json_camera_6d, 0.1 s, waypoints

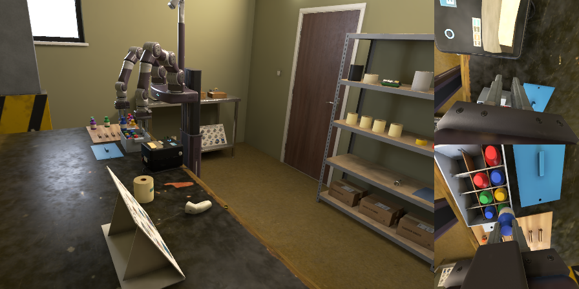R -669 -187 2069, -5 94 33, -88 12 -46, 25. L -458 -89 1804, -4 94 33, -88 12 -47, 22. Base. Camera 1622, 5 -94 -33
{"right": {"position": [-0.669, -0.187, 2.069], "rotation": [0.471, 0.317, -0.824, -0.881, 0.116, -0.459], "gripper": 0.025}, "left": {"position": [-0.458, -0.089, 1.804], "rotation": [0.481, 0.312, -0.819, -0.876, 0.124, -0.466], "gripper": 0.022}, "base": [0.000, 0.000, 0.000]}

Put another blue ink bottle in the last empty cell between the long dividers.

{"right": {"position": [-0.624, -0.172, 2.032], "rotation": [0.490, 0.313, -0.814, -0.871, 0.128, -0.475], "gripper": 0.000}, "left": {"position": [-0.458, -0.089, 1.805], "rotation": [0.481, 0.312, -0.819, -0.876, 0.125, -0.466], "gripper": 0.022}, "base": [0.000, 0.000, 0.000]}
